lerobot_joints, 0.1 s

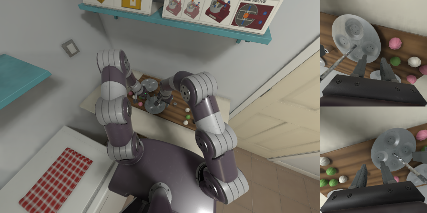R joints -41 49 -3 93 -3 35 54, 437 125 117, 10 5 -99, 19 98 7, 39. L joints 22 30 23 102 51 23 -75, 466 280 92, 26 -23 -94, 13 97 -20, 40. Torso joints 785. Base. Head 18 57. Camera 10 23 767, 51 16 -84, 30 -95 0
{"right_j1.pos": -40.7, "right_j2.pos": 48.9, "right_j3.pos": -3.3, "right_j4.pos": 92.7, "right_j5.pos": -3.0, "right_j6.pos": 35.4, "right_j7.pos": 54.0, "right_grip.pos": 42, "left_j1.pos": 22.2, "left_j2.pos": 30.3, "left_j3.pos": 22.5, "left_j4.pos": 102.3, "left_j5.pos": 51.4, "left_j6.pos": 23.3, "left_j7.pos": -75.3, "left_grip.pos": 42, "t1.pos": 784.9, "forward.pos": 0.0, "left.pos": 0.0, "turn_left.pos": 0.0, "pan.pos": 17.6, "tilt.pos": 57.3}

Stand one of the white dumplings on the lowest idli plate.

{"right_j1.pos": -40.2, "right_j2.pos": 50.8, "right_j3.pos": -4.5, "right_j4.pos": 89.1, "right_j5.pos": -1.2, "right_j6.pos": 41.7, "right_j7.pos": 52.0, "right_grip.pos": 42, "left_j1.pos": 22.2, "left_j2.pos": 30.3, "left_j3.pos": 22.5, "left_j4.pos": 102.3, "left_j5.pos": 51.4, "left_j6.pos": 23.3, "left_j7.pos": -75.3, "left_grip.pos": 42, "t1.pos": 784.9, "forward.pos": 0.1, "left.pos": 0.0, "turn_left.pos": 0.0, "pan.pos": 17.6, "tilt.pos": 57.3}
